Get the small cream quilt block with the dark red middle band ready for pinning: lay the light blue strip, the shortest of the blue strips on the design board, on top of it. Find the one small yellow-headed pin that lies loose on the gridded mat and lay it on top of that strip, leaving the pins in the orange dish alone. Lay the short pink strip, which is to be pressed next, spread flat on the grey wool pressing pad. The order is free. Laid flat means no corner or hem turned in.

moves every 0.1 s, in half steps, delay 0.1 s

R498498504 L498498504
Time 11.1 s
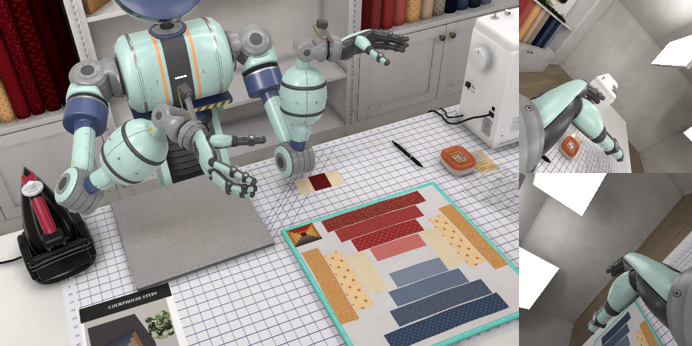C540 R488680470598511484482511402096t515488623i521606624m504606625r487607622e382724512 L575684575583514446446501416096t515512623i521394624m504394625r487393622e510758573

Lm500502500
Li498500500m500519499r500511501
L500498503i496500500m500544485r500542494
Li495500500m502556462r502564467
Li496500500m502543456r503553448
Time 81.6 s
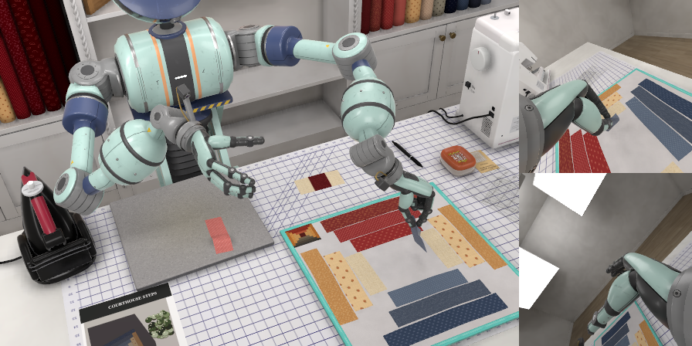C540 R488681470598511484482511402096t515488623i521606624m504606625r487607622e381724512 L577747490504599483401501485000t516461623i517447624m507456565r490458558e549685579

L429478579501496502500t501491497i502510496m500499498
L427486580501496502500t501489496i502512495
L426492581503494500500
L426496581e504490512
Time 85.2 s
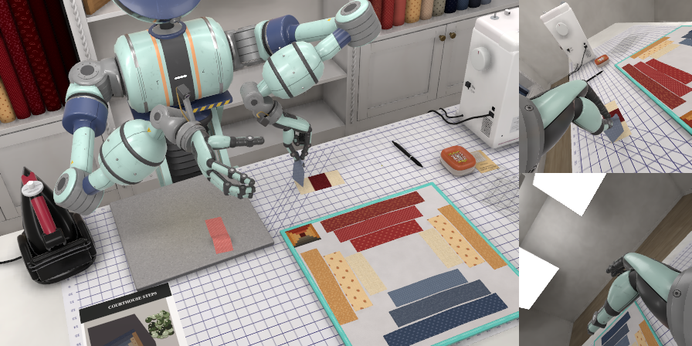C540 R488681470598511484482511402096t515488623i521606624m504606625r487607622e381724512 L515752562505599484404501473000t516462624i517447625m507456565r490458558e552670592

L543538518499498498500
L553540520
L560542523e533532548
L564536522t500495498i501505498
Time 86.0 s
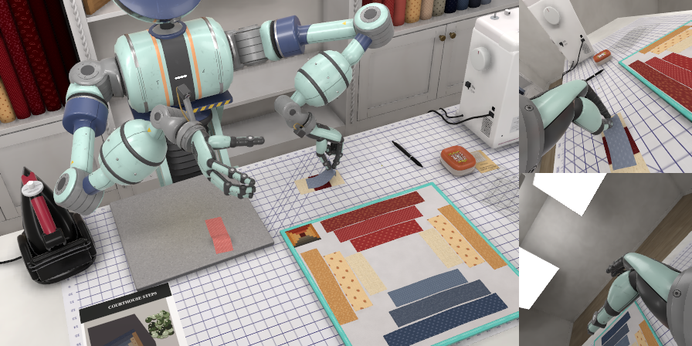C540 R488681470598511484482511402096t515488623i521606624m504606625r487607622e381724512 L538767569506599484404501472000t516462624i517447625m507455564r490457557e566683613

L512506506i500505498e505520504
L494506502m500501501r500501501e499512478
L483510498e496512465
L478512497e492510456
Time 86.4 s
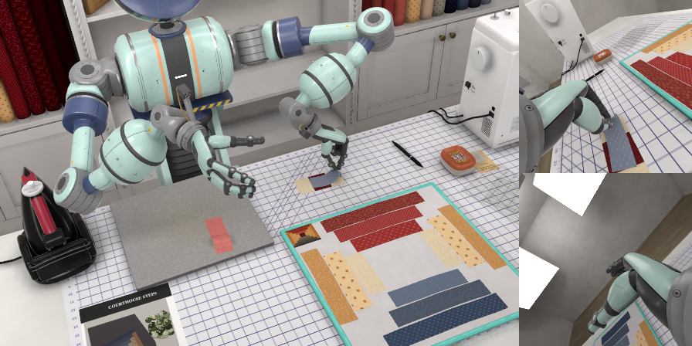C540 R488681470598511484482511402096t515488623i521606624m504606625r487607622e381724512 L539768569506599484404501472000t516461624i517447625m507455564r490458557e569689619

L479514496
L483516498
L487516500
L491514502
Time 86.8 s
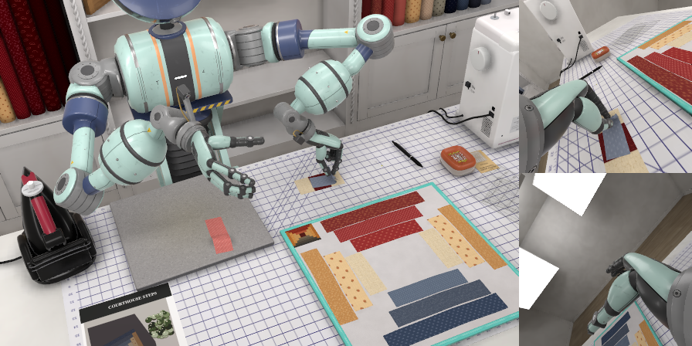C540 R488681470598511484482511402096t515488623i521606624m504606625r487607622e381724512 L536772568506599484404501472000t516461624i517447625m507456565r490458558e567690612

L496510501
hold
hold
hold
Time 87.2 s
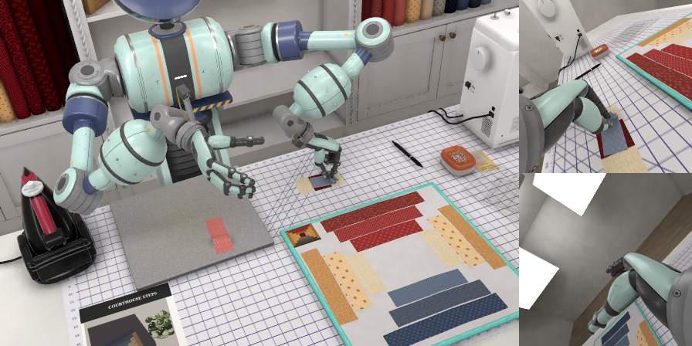C540 R488681470598511484482511402096t515488623i521606624m504606625r487607622e381724512 L535774568506599484404501472000t516461624i517447625m507456565r490458558e567692610

hold
hold
L501500504
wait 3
L505498504500498500500
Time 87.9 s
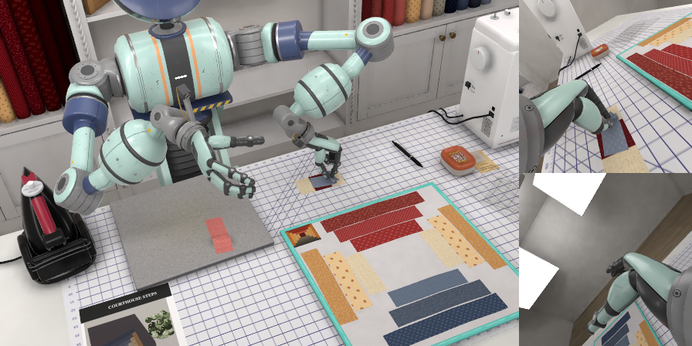C540 R488681470598511484482511402096t515488623i521606624m504606625r487607622e381724512 L535774568506599484404501472000t516461624i517447625m507456565r490458558e567692610

L512498506500496500500
L523498510500496500500
L530500513500494500500
L531500514500494500500
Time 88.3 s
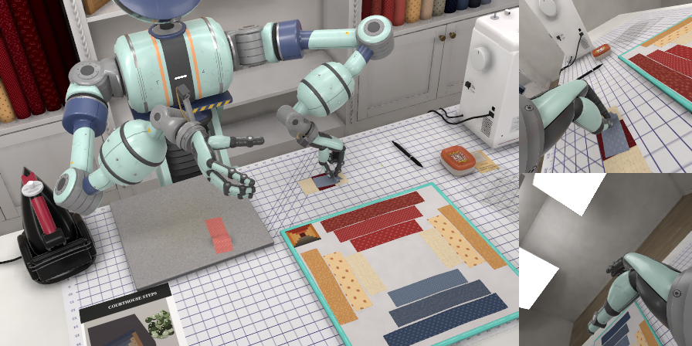C540 R488681470598511484482511402096t515488623i521606624m504606625r487607622e381724512 L539774569506599484405501469000t516461624i517447625m507456565r490458558e568692614

L530498513500496500500
L526498511e504516522
L519498508e502518513
L510500507
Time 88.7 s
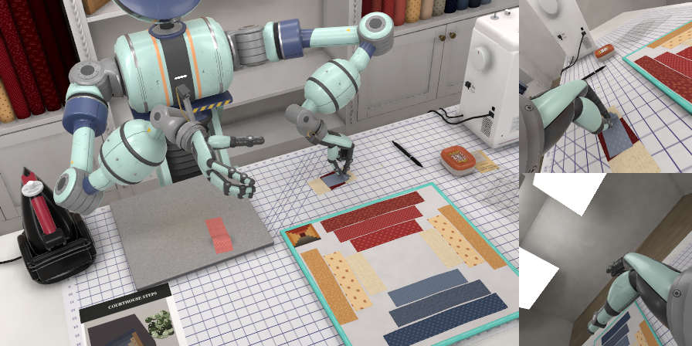C540 R488681470598511484482511402096t515488623i521606624m504606625r487607622e381724512 L545774571506599485406501467000t516461624i517447625m507456565r490458558e570694622

hold
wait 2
L500498503t500496499i501504499m500500501r500500501
L500498503t500500499i500499500m500499503r500501504
Lt499505500i499493500m500500505r500501506
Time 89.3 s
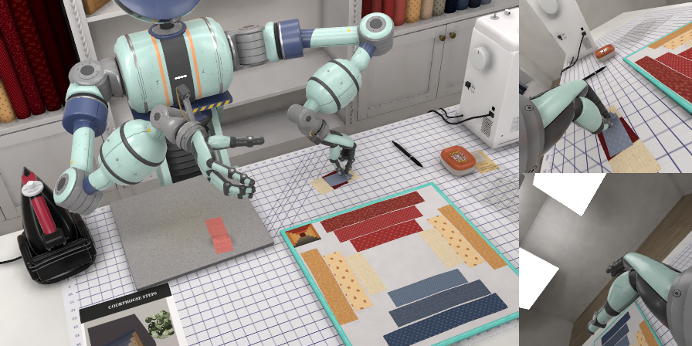C540 R487681470598511484482511402096t515488623i521606624m504606625r487607622e381724512 L546774571506599485406501467000t516461624i517447625m507456565r490458558e570695625

Lt499507500i498491500m499500506r500501506
Lt499507501i498491500r500501505
Li499495500
Lm500500502
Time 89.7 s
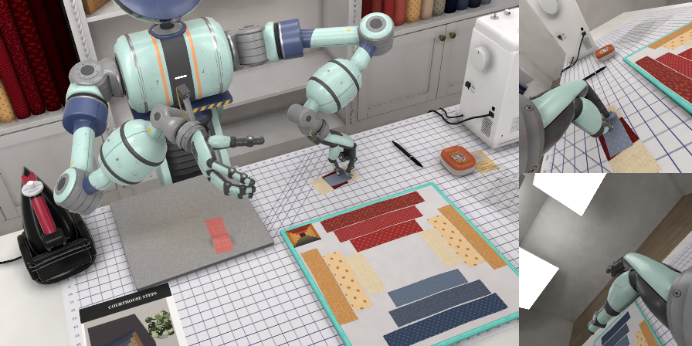C540 R488681470598511484482511402096t515488623i521606624m504606625r487607622e381724512 L546774571506599485406501467005t515467624i516440625m506456571r490460565e570695625

hold
Lt501503500i500496501
L500498503t500504500m500501501
L500496503t500503500i500497500
L497494502t500505500i500495500
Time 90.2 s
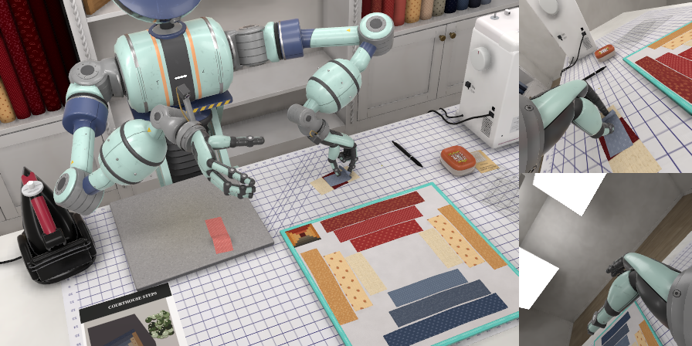C540 R488681470598511484482511402096t515488623i521606624m504606625r487607622e381724512 L546774571506599485406501467011t515471625i515436626m506456573r490460566e570695625

L494492502t500501500i499498500
L493492500t500504500i499495500
L493490500t500505500i499495500
L493488500
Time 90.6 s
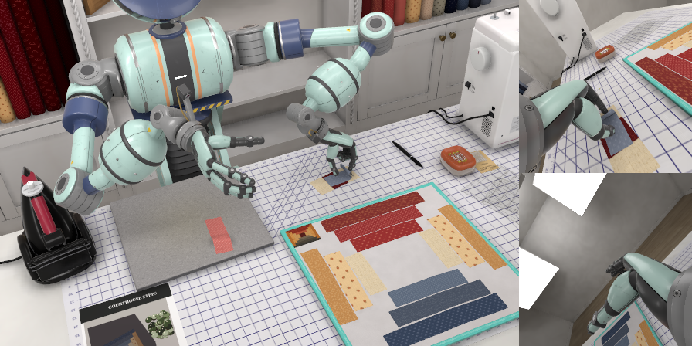C540 R488681470598511484482511402096t515488623i521606624m504606625r487607622e381724512 L545773571506599485406501467015t515474625i515432626m506456574r490460566e570695624

L494490502i500497500
hold
hold
hold
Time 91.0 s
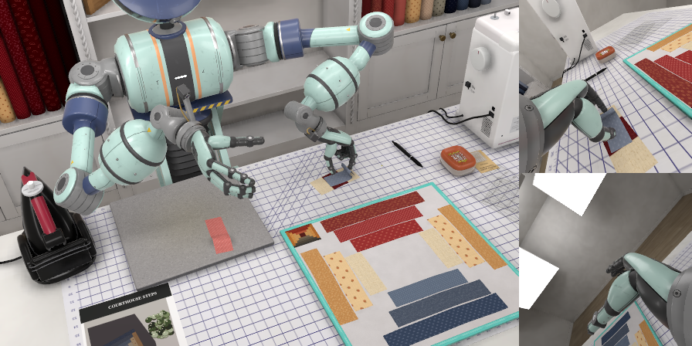C540 R488681470598511484482511402096t515488623i521606624m504606625r487607622e381724512 L544771570506599485406501467022t515479625i515427626m506457574r490460566e570694623

hold
L497502502500494500500t500499500i500501500
L495506504500484500500
L495508504500476500500
L496510505500478500500
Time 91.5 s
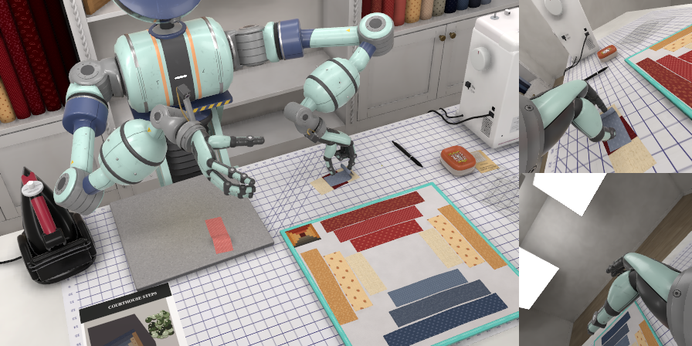C540 R488681470598511484482511402096t515488623i521606624m504606625r487607622e381724512 L543771570507599485407501462021t515478625i515428626m506457574r490460566e570694621

L498510504
L500510503
L500512503
L498512504
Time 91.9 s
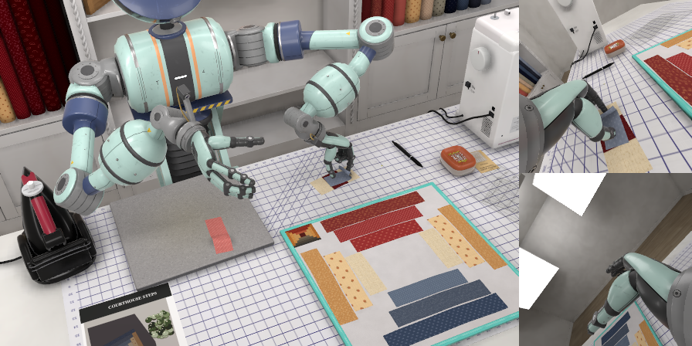C540 R488681470598511484482511402096t515488623i521606624m504606625r487607622e381724512 L543774571508599486412501453021t515478625i515428626m506457574r490460566e569695618

L498510504
L500510503
L500498503
hold
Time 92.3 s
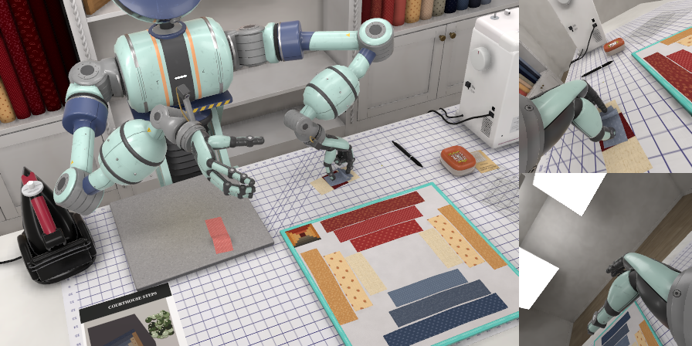C540 R487681470598511484482511402096t515488623i521606624m504606625r487607622e381724512 L543776571508599485411501454020t515478624i515428626m506457574r490460566e569696618

R500500503 Lt500501500
hold
hold
hold
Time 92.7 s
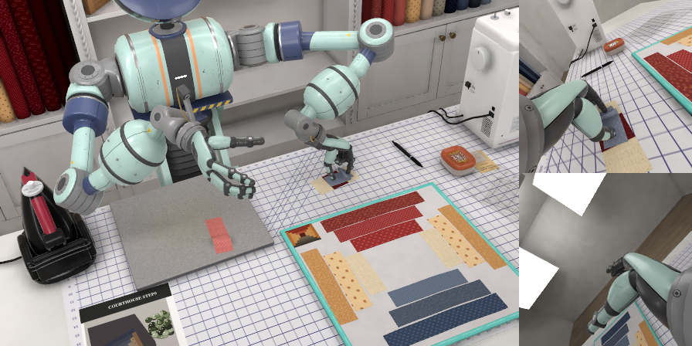C540 R488681470598511484482511402096t515488623i521606624m504606625r487607622e381724512 L543776571508599486411501454021t515478624i515428626m506457574r490460566e569696618

hold
L500502503
L501506502501500502500
hold
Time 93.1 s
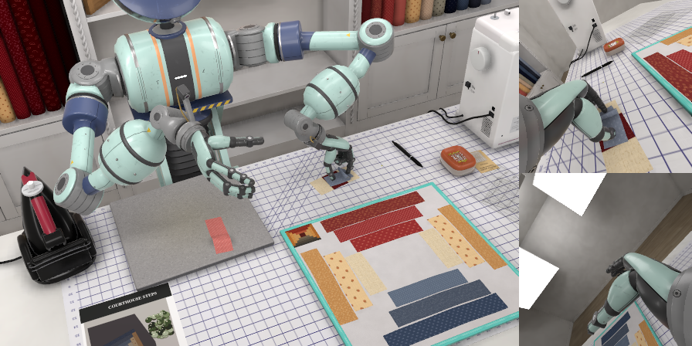C540 R487681470598511484482511402096t515488623i521606624m504606625r487607622e381724512 L543776571508599486411501454021t515478624i515428626m506457574r490460566e569696618

hold
hold
L500504503t501502500i500498500
L497502502
L496502501t501506500i500494499
